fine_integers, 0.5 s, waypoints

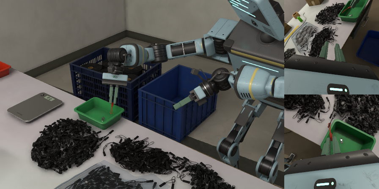R 686 -432 104, 49 31 -82, 68 -72 13, 8. L 596 -142 157, 66 -54 -52, -75 -45 -49, 21. Camera 1502 514 865, -63 -59 -51, -68 73 -1
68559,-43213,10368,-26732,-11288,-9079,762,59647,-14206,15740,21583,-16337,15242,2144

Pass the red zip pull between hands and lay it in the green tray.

69115,-49842,9345,-29292,-5169,-8369,483,59656,-14199,15727,21574,-16344,15237,2144
